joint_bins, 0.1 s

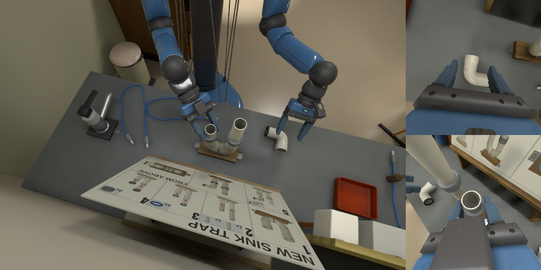R joints -12 7 109 17 -69 -20, 599 -39 157, 65 42 -64, 55 -84 0, 49. L joints 13 9 101 21 -82 150, 592 254 87, 53 -25 -81, -34 -94 6, 69. Torso joints 732. Base. Camera 850 -79 767, -37 3 -93, 6 100 0

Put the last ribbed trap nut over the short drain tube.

128 128 127 128 129 128 112 128 128 128 128 128 128 188 128 128 128 128
